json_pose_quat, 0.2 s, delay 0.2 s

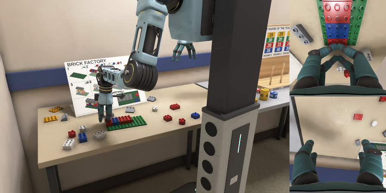R 365 -188 257, 0 0 -100, 0 100 0, 112, tips 19 -66 131, 19 66 131, -19 66 131, -19 -66 131. L 316 350 42, 4 11 -99, -96 27 0, 0, tips 18 3 130, 19 -7 130, -19 -5 131, -19 5 131. Base. Camera -605 715 510, 79 -51 -35, -55 -84 -2
{"right": {"position": [0.365, -0.188, 0.257], "rotation": [0.001, 0.000, 1.000, 0.002], "gripper": 0.112, "thumb": [0.019, -0.066, 0.131], "index": [0.019, 0.066, 0.131], "middle": [-0.019, 0.066, 0.131], "ring": [-0.019, -0.066, 0.131]}, "left": {"position": [0.316, 0.350, 0.042], "rotation": [0.049, -0.604, 0.795, 0.034], "gripper": 0.000, "thumb": [0.018, 0.003, 0.130], "index": [0.019, -0.007, 0.130], "middle": [-0.019, -0.005, 0.131], "ring": [-0.019, 0.005, 0.131]}, "base": [0.000, 0.000, 0.000]}

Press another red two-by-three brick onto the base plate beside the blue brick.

{"right": {"position": [0.367, -0.186, 0.256], "rotation": [0.000, 0.000, 1.000, 0.001]}, "left": {"position": [0.316, 0.350, 0.045], "rotation": [0.050, -0.604, 0.794, 0.038], "thumb": [0.019, -0.006, 0.126], "index": [0.019, 0.008, 0.123], "middle": [-0.019, 0.012, 0.123], "ring": [-0.019, -0.012, 0.123]}}
